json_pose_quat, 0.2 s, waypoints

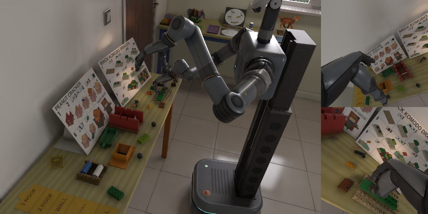R 526 -125 57, 0 0 -100, 98 -18 0, 14, tips 17 32 123, 25 63 124, 6 62 124, -13 40 66. L 543 246 423, 0 0 -100, -100 0 0, 96, tips 17 13 122, 29 -106 123, 6 -107 125, -18 -107 121. Camera 424 1286 977, 5 -81 -59, -99 -12 7
{"right": {"position": [0.526, -0.125, 0.057], "rotation": [0.001, -0.768, -0.641, 0.000], "gripper": 0.014, "thumb": [0.017, 0.032, 0.123], "index": [0.025, 0.063, 0.124], "middle": [0.006, 0.062, 0.124], "ring": [-0.013, 0.040, 0.066]}, "left": {"position": [0.543, 0.246, 0.423], "rotation": [0.000, 0.707, -0.707, 0.000], "gripper": 0.096, "thumb": [0.017, 0.013, 0.122], "index": [0.029, -0.106, 0.123], "middle": [0.006, -0.107, 0.125], "ring": [-0.018, -0.107, 0.121]}}

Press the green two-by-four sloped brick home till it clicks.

{"right": {"gripper": 0.004, "thumb": [0.018, 0.041, 0.121], "index": [0.025, 0.059, 0.123], "middle": [0.006, 0.057, 0.123], "ring": [-0.013, 0.040, 0.064]}}
